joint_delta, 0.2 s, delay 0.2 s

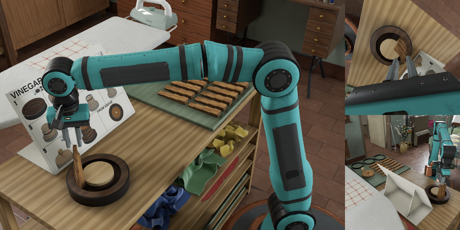R joints -40 10 86 0 84 83, 599 451 177, 0 0 -100, 68 73 0, 21. Camera -172 965 938, 49 -63 -60, -79 -62 0

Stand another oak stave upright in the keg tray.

R546488411513609411514
